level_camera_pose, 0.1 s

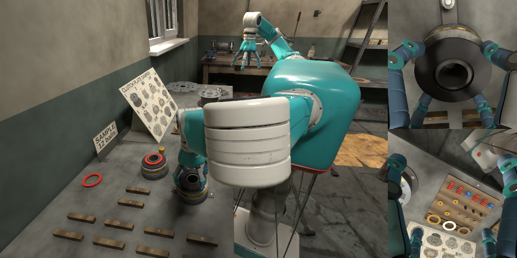R 281 214 1038, 0 100 0, -44 0 -90, 126, tips 0 -72 123, 71 0 123, 0 71 123, -71 0 123. L -3 446 441, 2 100 1, 86 -3 52, 84, tips 0 50 123, 48 0 124, 0 -48 123, -49 0 123. Camera 1366, 0 51 86, 100 -1 0
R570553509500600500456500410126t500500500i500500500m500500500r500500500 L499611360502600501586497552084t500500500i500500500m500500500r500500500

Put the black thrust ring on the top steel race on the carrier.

R570553510500600500456500410126 L499613360502600502586497551070t500495500i492501499m500507499r508501499
